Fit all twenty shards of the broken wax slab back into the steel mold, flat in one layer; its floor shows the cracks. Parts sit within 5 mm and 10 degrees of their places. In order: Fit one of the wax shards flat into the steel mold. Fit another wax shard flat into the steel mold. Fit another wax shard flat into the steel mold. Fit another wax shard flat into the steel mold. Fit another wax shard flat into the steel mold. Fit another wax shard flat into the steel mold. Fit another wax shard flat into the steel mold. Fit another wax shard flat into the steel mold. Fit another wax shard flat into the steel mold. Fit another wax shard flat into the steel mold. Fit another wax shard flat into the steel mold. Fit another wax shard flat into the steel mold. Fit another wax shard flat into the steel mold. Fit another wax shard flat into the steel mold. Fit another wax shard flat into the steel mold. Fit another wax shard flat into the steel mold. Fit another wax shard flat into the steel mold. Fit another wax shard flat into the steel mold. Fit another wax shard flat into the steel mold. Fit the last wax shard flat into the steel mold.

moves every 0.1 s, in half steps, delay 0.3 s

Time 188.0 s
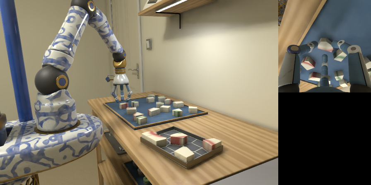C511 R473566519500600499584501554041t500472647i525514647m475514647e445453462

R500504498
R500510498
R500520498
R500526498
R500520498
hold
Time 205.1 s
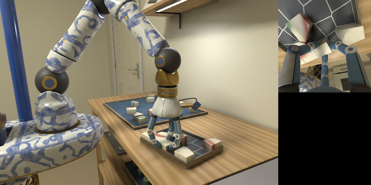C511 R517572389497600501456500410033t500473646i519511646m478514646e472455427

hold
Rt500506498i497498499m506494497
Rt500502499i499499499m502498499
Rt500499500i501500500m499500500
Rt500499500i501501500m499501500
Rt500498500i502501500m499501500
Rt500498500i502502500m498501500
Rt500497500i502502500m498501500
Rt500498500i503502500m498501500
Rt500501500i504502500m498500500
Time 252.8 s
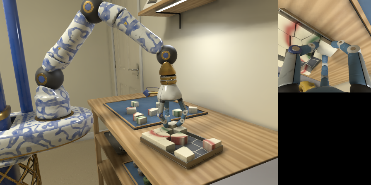C511 R527568425504600497580499560038t500474646i525514647m476514646e459460444

Rt500496500
hold
Rm499500500
hold
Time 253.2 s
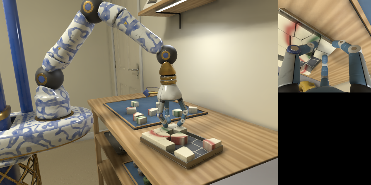C511 R527568425504600497580499560043t500472646i527515647m474515646e459460444

R500498500
R500494500
R500488500
R500480500
R500482500
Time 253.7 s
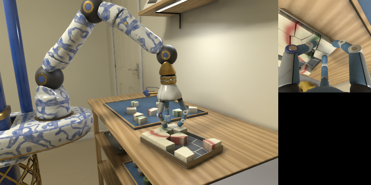C511 R527568425504600497580499560046t500469646i527515647m473515646e459460444

hold
R500498500
hold
hold
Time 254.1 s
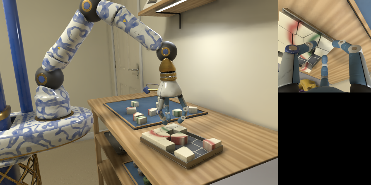C511 R527565425504600497580499560046t500469646i527515647m473515646e458459444

R489496519500498500500t500497500i503502500m497502500
R475494545500494500500
R457488576500488502500
R446486599502486502500t500499500
R437490614502484504500
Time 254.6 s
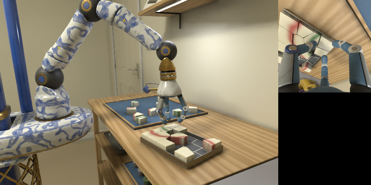C511 R527565425504600497580499560046t500469646i527515647m473516646e457458445

R433494616502484504500
R435498616502482504500
R435500618504482504500
R435502620504482504500
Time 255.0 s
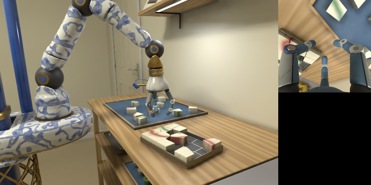C511 R516562445504600498573499568053t500466646i530517647m470517646e448451452

R435504618502484504500
R437512612502484504500
R442518605504484504500
R455516581504488502500
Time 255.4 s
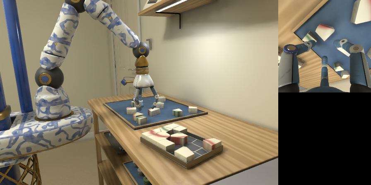C511 R502562469502600499564500577053t500466646i530517647m470517646e439446460

R471512554502492502500
R484506527
R495502510
hold
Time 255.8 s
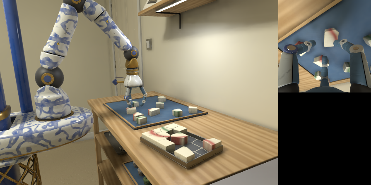C511 R490565490500600500556500583053t500466646i530517647m470517646e436445466

hold
R498504498
R496510498
R496524500
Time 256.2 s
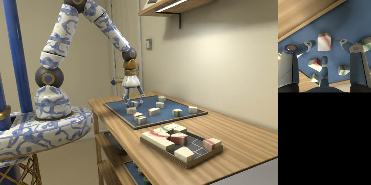C511 R488566493500600500554500584053t500466646i530517647m470517646e436446467

R500532500
R500524500
R500510500
hold
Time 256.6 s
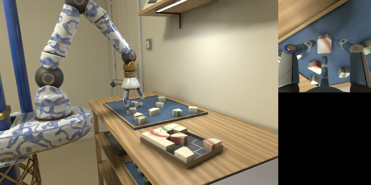C511 R487568493500600500554500584053t500466646i530517647m470517646e438446467

hold
Rt500502500i497498499m502499500
Rt500504500i495497499m504498500
Rt500504500i495497500
Rt500504500i496498500m504498500
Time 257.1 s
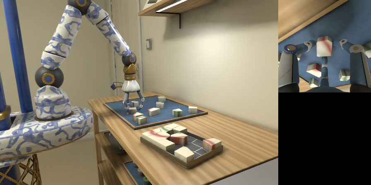C511 R487572493499600500554500584053t500466646i530517647m470517646e440447468

Rt500499500i501500500m504498500
Rt500499500m504498500
Rt500503499i496497499m503498499
Rt500508498i491495497m506496497
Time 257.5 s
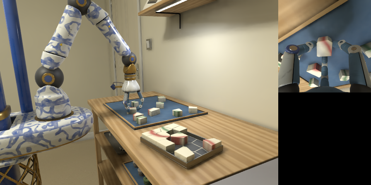C511 R487572493500600500554500584044t500469647i526515647m474515647e440447468

R500498498t500508498i490495497m507496497
R500488498
R500474500i492494497
R500458500
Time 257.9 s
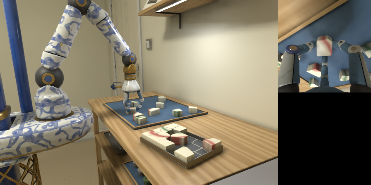C511 R487572493500600500554500584041t500470646i525515646m477514646e440447468

R500448498
R509460481502504500500
R520476459502510500500
R536482430500520502500
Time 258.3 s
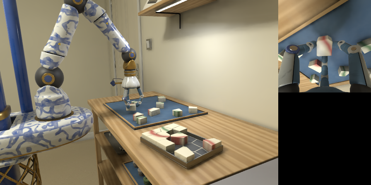C511 R487565493500600500554500584040t500470646i524515646m477514646e437446467

R548478407498526500500
R552478393500530500500
R555482387500530500500
R557490387498530500500
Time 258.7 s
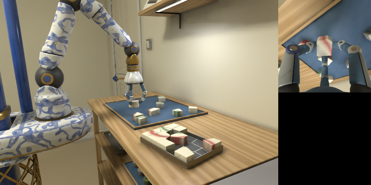C511 R491560485500600501560499580040t500470646i524515646m477514646e434444463

R557496389498530500500
R557498387498532500500
R555498389498532500500
R555500391498530500500i493493497
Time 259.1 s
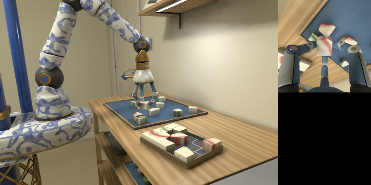C511 R505557460499600501578500563040t500470646i524515646m477514646e438445458

R557500389498530498500
R557500387498530498500
R555500389500530498500
R555506389500530498500
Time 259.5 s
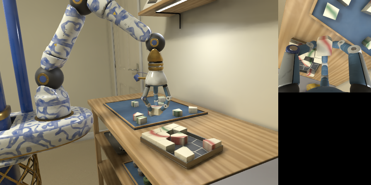C511 R515556439499600501589501546040t500470646i524515646m477514646e448450451

R555510391498530498500
R554512393498530500500
R550512405498528500500
R541510424498522498500m505497498
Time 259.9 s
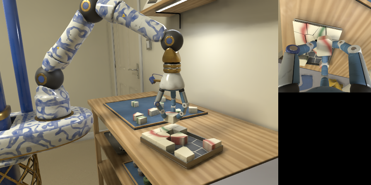C511 R528557413499600502597500523040t500470646i525514646m477514646e458460442

R527506450498514498500
R513502477
hold
hold
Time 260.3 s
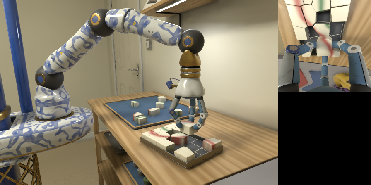C511 R538560395499600501600501505040t500470646i525514646m477514646e469474432

R500498500500500498500
hold
R500502500
R502512500500502502500
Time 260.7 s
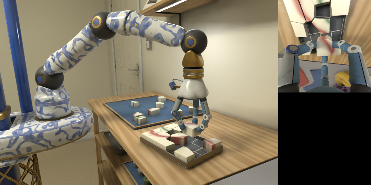C511 R539560393499600501600501504040t500470646i525514646m477514646e470476430

R504520498500504504500
R504522498
R502518500
R500508500
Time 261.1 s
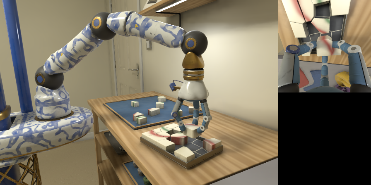C511 R539561393499600501600501503040t500470646i525514646m477514646e470477430

hold
hold
hold
R498500500
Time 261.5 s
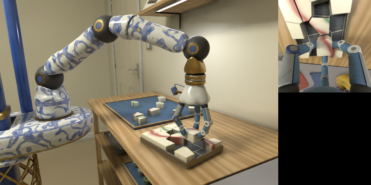C511 R539564392498600501600502502040t500470646i525514646m477514646e472479430

R498502500t500507498i493493497m504497499
R500506500
R500510500
R502516502
R504522502
R504526504500502500500
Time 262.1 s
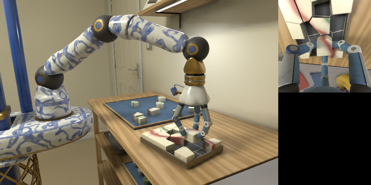C511 R539565392498600501600502502040t500470646i525514646m477514646e472479430

R504526506500504500500
R502518504
R502510502
hold
